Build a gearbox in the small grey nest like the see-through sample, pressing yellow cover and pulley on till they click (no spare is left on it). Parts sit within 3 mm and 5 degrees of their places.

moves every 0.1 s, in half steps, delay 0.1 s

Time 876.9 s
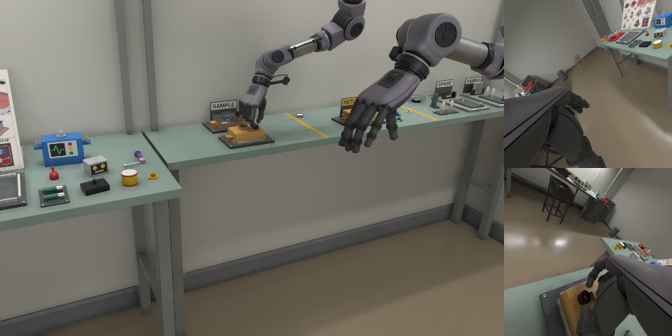C524 R507629628500600501452501412017t515524609i523568610m505543574r489540566l473537559e587547672 L561575459500600500590500545096t515512623i526395624m505394625r484394622l460398603e656543502

R498512496t500505500i499495500
R498508498
Ri499495500
Ri499495500
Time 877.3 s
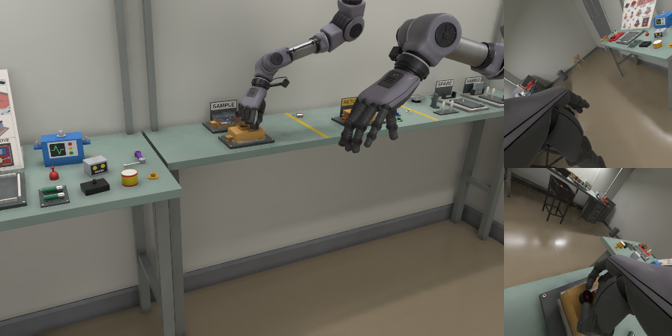C524 R507631628500600501452501412011t515528609i522564610m505543574r489540566l473537559e586548670 L561575459500600500590500545096t515512623i526395624m505394625r484394622l460398603e656543502

Rt500497500i500499500
Rt501500499i500498499m500500499r500500499l500500499
Rt501503498i500497498m500500497r500500497l500500497
Rt501503498i500497498
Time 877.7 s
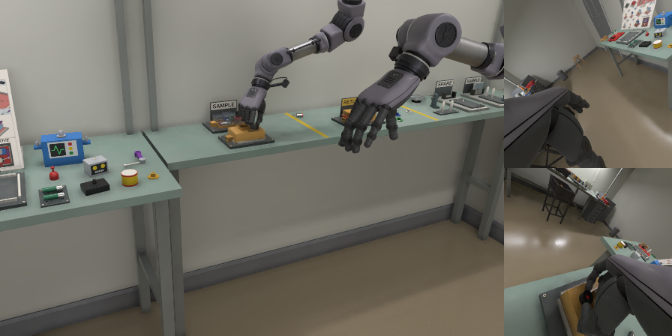C524 R507631628500600501452500412011t515527609i522562610m505543574r489540566l473537559e586548670 L561575459500600500590500545096t515512623i526395624m505394625r484394622l460398603e656543502

Rt500504499i499495498m500500497r500500497
R500496500m500500497r500500497l500500498
R500494500m500500497l500500498
R500494500t501504499m500500497r500500497l500500498
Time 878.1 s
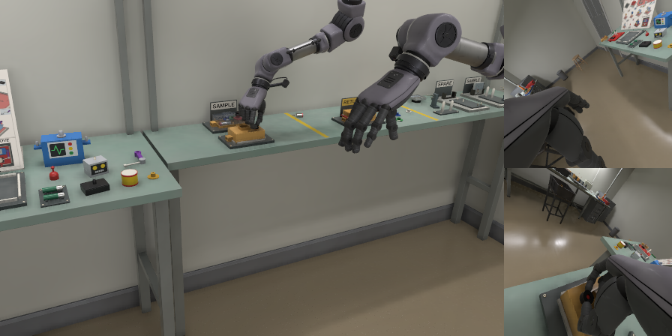C524 R507631628500600501452500412009t515528608i522560609m505543570r489540562l473537556e587548670 L561575459500600500590500545096t515512623i526395624m505394625r484394622l460398603e656543502

R500496500m500500497l500501498
R500496500m500500497r500501498
hold
Rm500501498r500501499l500501499
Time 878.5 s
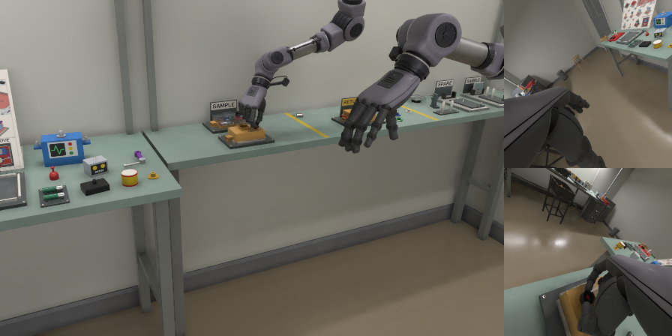C524 R507630628500600501452501412009t515528608i522560609m505543566r489540559l473538554e587548671 L561575459500600500590500545096t515512623i526395624m505394625r484394622l460398603e656543502

hold
hold
R500504500
R500508500r500501499
R500508500
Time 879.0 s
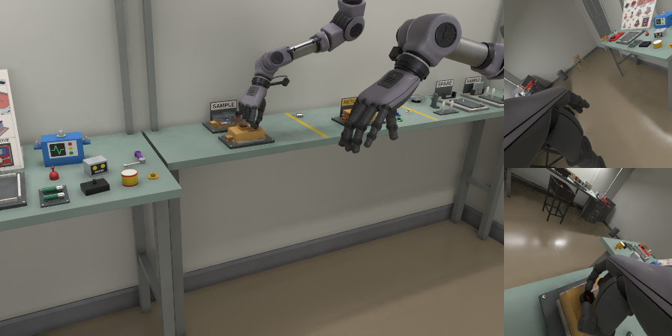C524 R507630628500600501452501412009t515528608i522560609m505544564r488541558l473539553e587548671 L561575459500600500590500545096t515512623i526395624m505394625r484394622l460398603e656543502

hold
R500502500
hold
hold
hold
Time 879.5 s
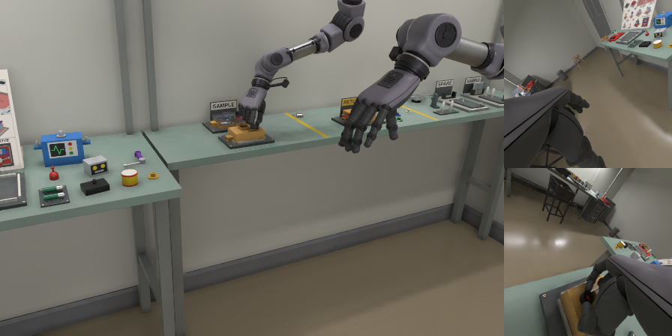C524 R507631628500600501452501412009t515528608i522560609m505544564r488542557l473539553e586548670 L561575459500600500590500545096t515512623i526395624m505394625r484394622l460398603e656543502

Rt500502499i500498499
Rt500499500i500499500
R500498500i500501500
Rt500499500
Rt500499500i500501500
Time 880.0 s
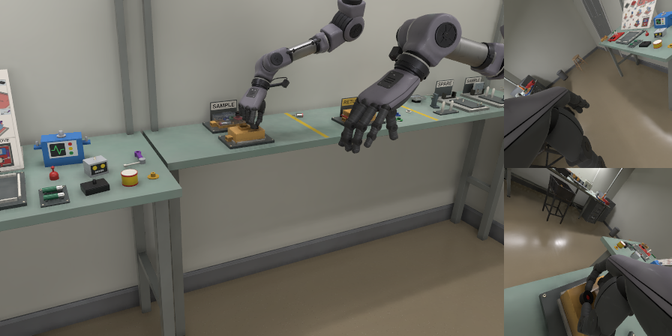C524 R507631628500600501452500412010t515527608i522561610m505544564r488542557l473539553e587548670 L561575459500600500590500545096t515512623i526395624m505394625r484394622l460398603e656543502

Rt500498500i500501500
Rt500496500i500505500
Rm500500501r500500501l500500501
R500498500t500499500i500505500m500499505r500499504l500499503
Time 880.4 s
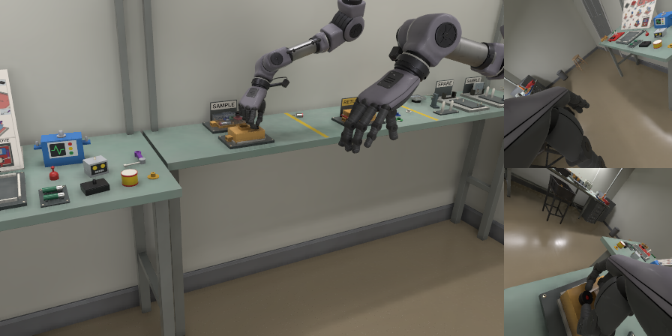C524 R507631628500600501452501412014t515525608i522563610m505544564r488542557l473539553e587548670 L561575459500600500590500545096t515512623i526395624m505394625r484394622l460398603e656543502

R500488500t500502500m500500506r500498506l500499504
R502474502t501502500i500501500m500500506r500498506l500499504
R504448508m500500505r500499505l500499504
R508428516t500499500i500502500
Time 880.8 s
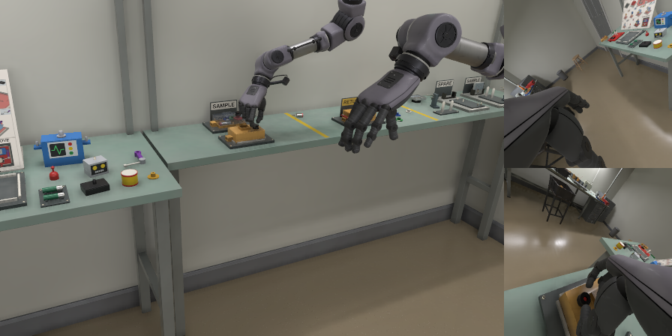C524 R507628628500600501452501412016t515524608i523568610m505544570r489540563l473538557e587547672 L561575459500600500590500545096t515512623i526395624m505394625r484394622l460398603e656543502

R518422534t500495500i501506500m500500503
R525424548t500492500i501509500
R525436548t500491501i501509501m500500501
R521452536
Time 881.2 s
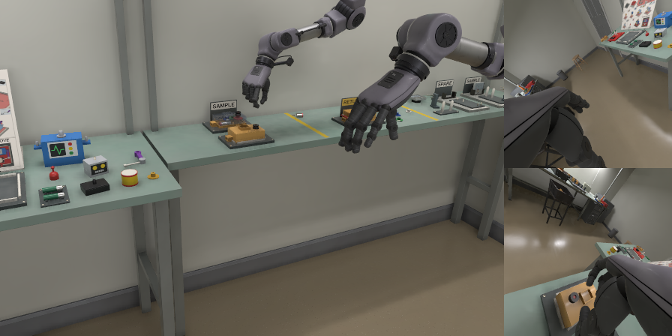C524 R510611635499600501452501412023t515520608i523573610m505544574r489540566l473537559e590537689 L561575459500600500590500545096t515512623i526395624m505394625r484394622l460398603e656543502

R514470522t500497501
R508482514
R504492506
hold
